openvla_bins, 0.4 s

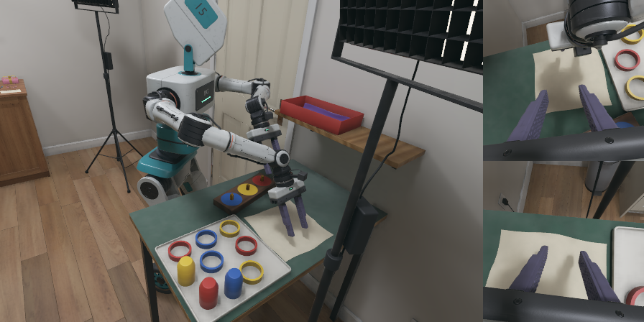R 198 238 969, 28 95 13, -81 31 -49, 55. L 130 31 1062, 30 95 -1, -84 26 -48, 55. Base. Camera 723, 8 -87 -48

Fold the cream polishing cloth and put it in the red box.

150 131 130 122 124 139 110 128 190 148 120 122 130 109 128 128 128
